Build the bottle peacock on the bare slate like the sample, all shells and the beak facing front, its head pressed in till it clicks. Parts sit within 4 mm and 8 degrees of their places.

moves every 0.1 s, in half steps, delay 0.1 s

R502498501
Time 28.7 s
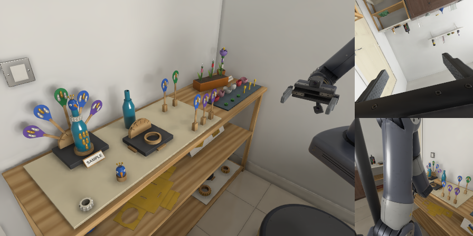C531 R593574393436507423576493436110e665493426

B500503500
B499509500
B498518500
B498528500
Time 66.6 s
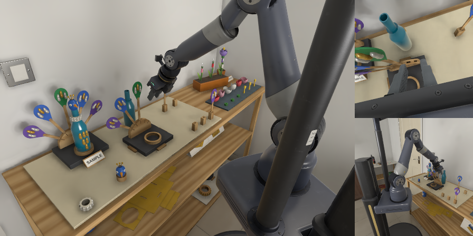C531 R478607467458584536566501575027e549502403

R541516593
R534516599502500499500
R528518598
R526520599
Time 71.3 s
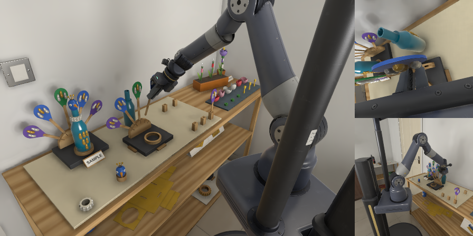C531 R472610472438578509560540569008e548509417

R497508497
R499510496
R498510494
R499510496
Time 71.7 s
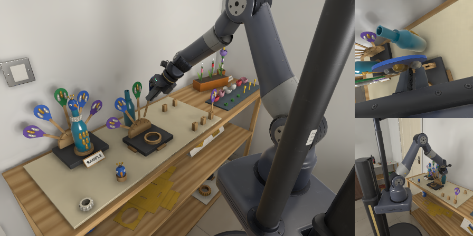C531 R470612471438578509560541569008e547510418

R501508496
R501508496
R498508494
R498510494
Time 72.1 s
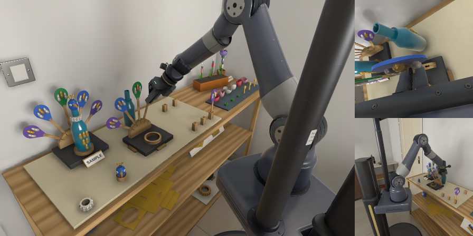C531 R470614471438578509560540569008e546511418

R499508496
R499508496
R499510496
R498510494
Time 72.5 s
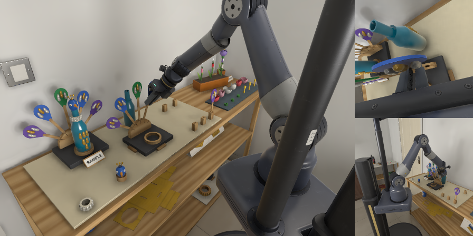C531 R469617470438578509560540569008e545512419

R498508494
R499508496
R499508496
R501506498
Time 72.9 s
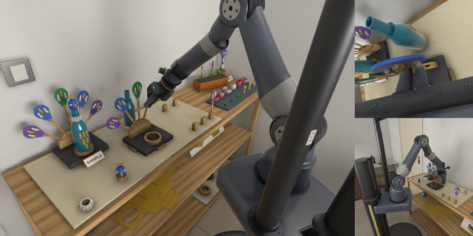C531 R468619469438578509560540569008e544513420

hold
hold
R502498499500500500519
hold
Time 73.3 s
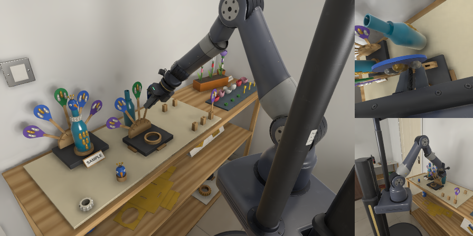C531 R468620469437578509560541569008e543513420

hold
hold
hold
hold
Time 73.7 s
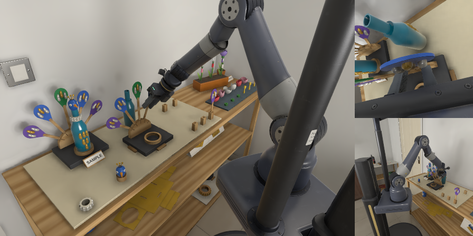C531 R468620469438578509560541569027e543513420

R508492498
R522474496
R542456495
R565444495502500499500
R584450499505500497500
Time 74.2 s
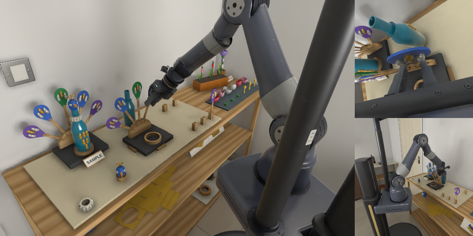C531 R472615468437578509560541569027e547509417

R602466504511500493500
R614486509512500491500
R617502513512500489500
R616510517513500488500
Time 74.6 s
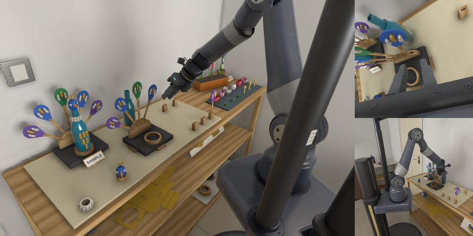C531 R496608469441580515562532572027e562500410

R615516519513500488500
R616520523513500488500
R613524528513500488500
R610526533513500488500
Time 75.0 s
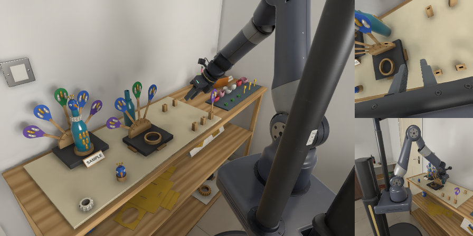C531 R520611474448582522564520574027e571498410

R606528540513500488500
R602532550513500488500
R592536561513502488500
R574542568512502489500
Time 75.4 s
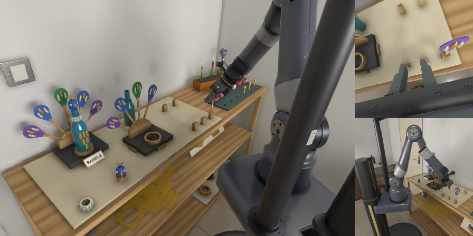C531 R542618483454583530565508576027e577501417

R546550564508500492500
R517554556505500495500
R493550537
R481546522
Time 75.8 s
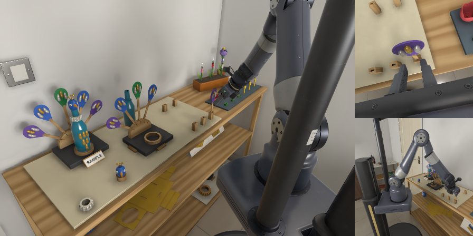C531 R551627495458584535565501576027e579508428

R479540516
R485530512
R491516506
hold
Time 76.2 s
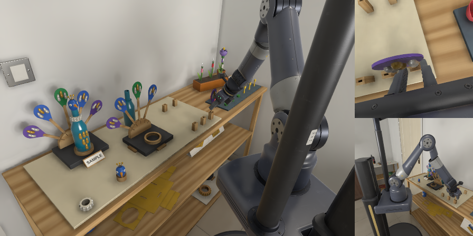C531 R547636499459584535565501576027e576514435

hold
R499498496500500500472
R498498494
hold
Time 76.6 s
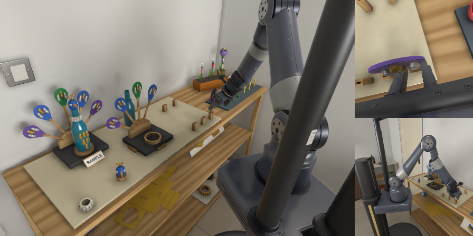C531 R546637499459584535565500576027e575514436

hold
hold
R499494498
R499474498
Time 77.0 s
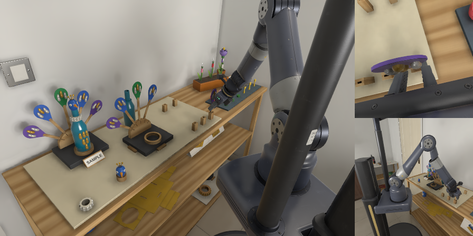C531 R546637499459584535565500576019e575514435

R499448498
R499424498501500502500
R493412498497500503500
R471416493490500509500
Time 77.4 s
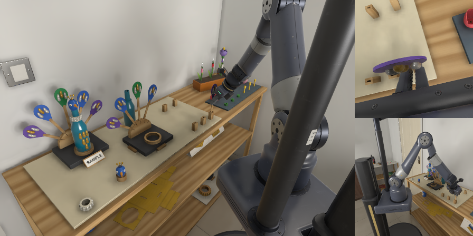C531 R546627499458584535565501576009e576509429

R446428489483500515500
R415450485476500521500
R396470482471500524500
R385488481470500527500
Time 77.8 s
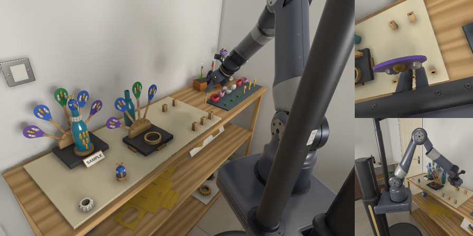C531 R532611497449583523564519574008e573505423

R385498479470498527500
R386506476470498527500
R386512474470500527500
R391518471472500526500
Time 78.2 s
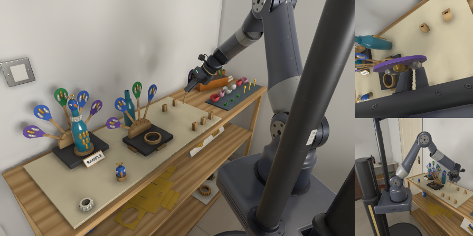C531 R507611492434575505558547567008e564512430

R394526466472500526500
R405534461472500526500
R416542456475500523500
R440540460485502514500
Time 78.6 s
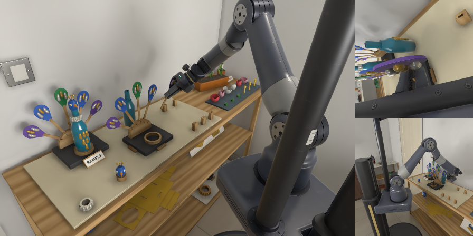C531 R487616486423563491549567556008e556520436

R465532468493502506500
R485518481
R498506494
hold
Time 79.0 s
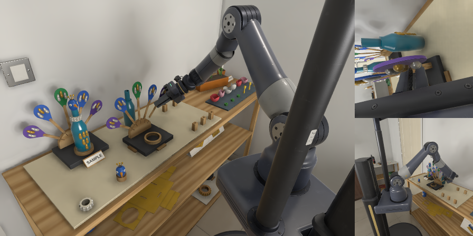C531 R477623479419557487545574550008e550525438

hold
R501498498
R499502496499498502500
R497504495
R496506493
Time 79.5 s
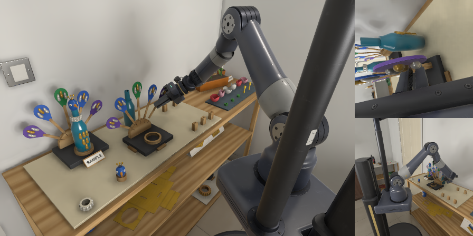C531 R477624479419556486543575550008e550525438

R496506491
R496506491
R496506493
R496506493
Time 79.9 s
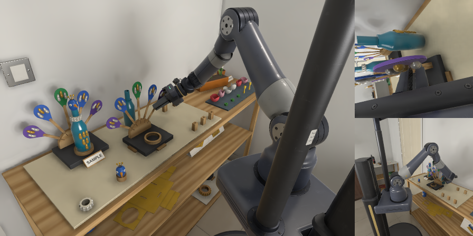C531 R476626477419556486543575550008e549526439

R496506493
R496504493
R498504492
R498506492
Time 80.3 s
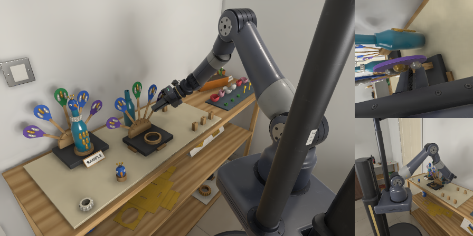C531 R474627476419556486543575550008e547527439

R496506491
R496506491
R496506493
R496506493
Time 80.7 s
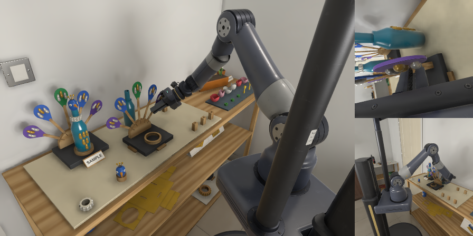C531 R473629475419556486543575550008e546528439

R496506491
R497506490
hold
R498504494
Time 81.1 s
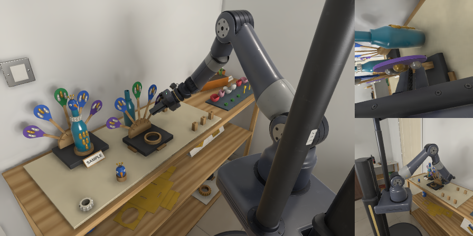C531 R472630474418556487543575550008e545528439

R502498499
hold
hold
R501498498
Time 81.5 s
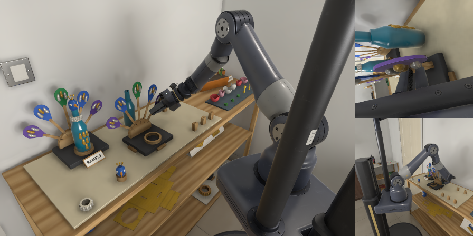C531 R472630474419556486543575550008e545528439

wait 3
R503498497498498499500
R503498497498496499500
R505498495498496499500
R507498494498496499500
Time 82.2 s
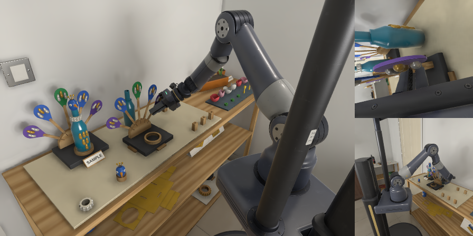C531 R472630474419557485543575550008e545529439

R501498498500500500500
R503498497500498500500
hold
hold
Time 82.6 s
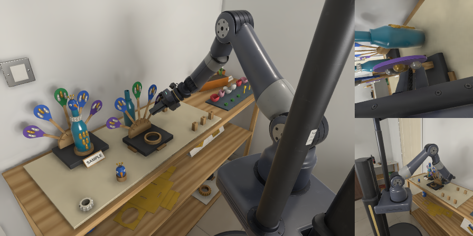C531 R472630474419557485543575550008e545529439

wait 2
R503498497498498499500
R503500497498496499500
R503500497498494499500
hold
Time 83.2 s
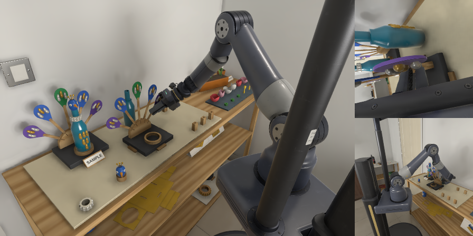C531 R472630474419557484543575550008e545529439

R503498495497496497500
R503498495495494497500
hold
R503498497495494497500
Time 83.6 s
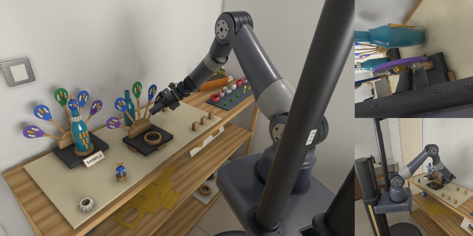C531 R472630474420558482543575550008e545529439

R503498497495494497500
R503498497495494497500
R501498498495494497500
R501498498497494497500
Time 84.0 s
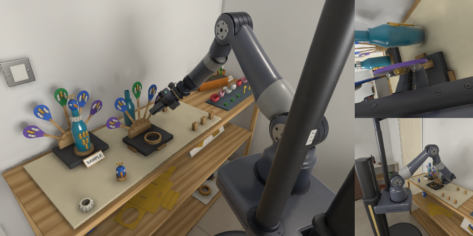C531 R472630474421558480543575550008e545530440

R501498498498494499500
R501498498496492499500
R501498498495492497500
R499498498495494497500
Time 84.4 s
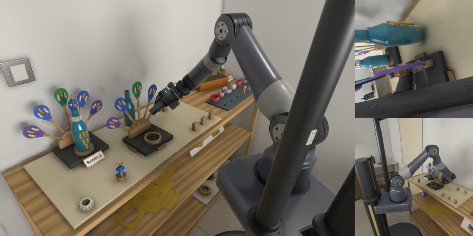C531 R472630474423559476542575550008e545531440

R499498498495494497500
hold
R501498498495494497500
R501498498495492497500
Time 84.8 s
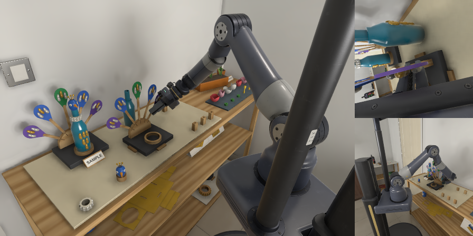C531 R472630474423559475542576550008e545531440

R501498498495492497500
R501498498493492496500
R499498498493490496500
R502498499500500500500
